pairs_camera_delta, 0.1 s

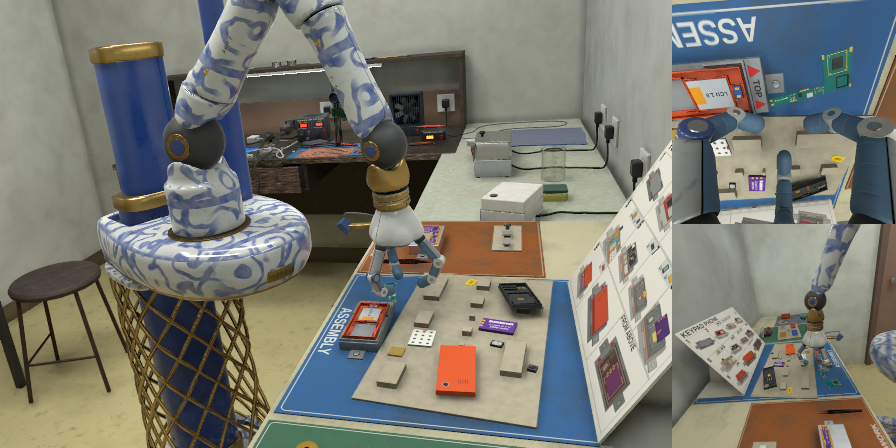R 117 107 999, 17 92 35, 76 -35 55, 47, tips 0 -32 133, 28 16 133, -27 16 133. Base. Camera 474, -10 -94 -32

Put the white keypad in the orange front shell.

position x=+5 y=+16 z=-42 rotation rx=-2.7 ry=-11.1 rz=-2.6 grip=-1 thumb thumb_x=+0 thumb_y=+0 thumb_z=+0 index index_x=+0 index_y=+0 index_z=+0 middle middle_x=+1 middle_y=+0 middle_z=+0 | base forward=+0 left=+0 turn_left=+0.0
